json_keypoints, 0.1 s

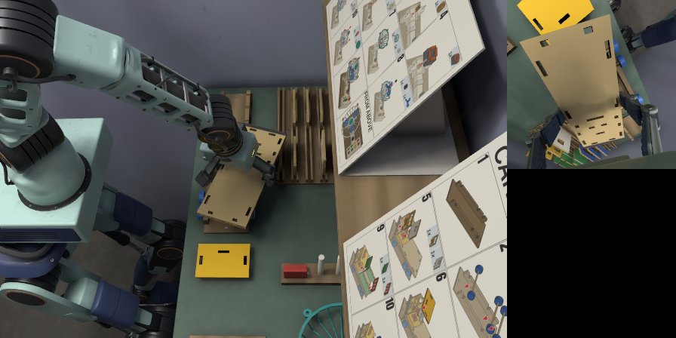R 407 74 95, 9 26 -96, -95 32 0, 109. Base. Camera 515 -562 1024, -8 57 -82, 100 3 -7
{"arm": {"points": [396.6, 43.1, 210.0, 468.4, 53.5, 94.5, 346.0, 95.3, 94.7]}, "base": [0.0, 0.0, 0.000]}

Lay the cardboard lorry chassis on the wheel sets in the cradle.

{"arm": {"points": [372.1, 62.0, 200.5, 435.2, 91.3, 85.7, 315.9, 104.0, 86.1]}, "base": [-0.2, -0.2, 0.000]}
